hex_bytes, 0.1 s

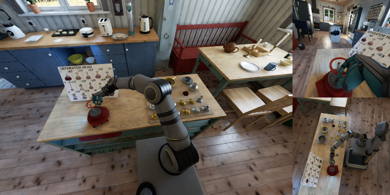R -337 552 368, -28 80 -54, -88 1 47, 0, tips 15 30 90, 17 44 92, 5 37 54. Base. Head -8 52. Camera 725, 0 79 62, 100 0 0

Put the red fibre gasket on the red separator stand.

800800800800800800FE9800800800800800800800800800800800800800800
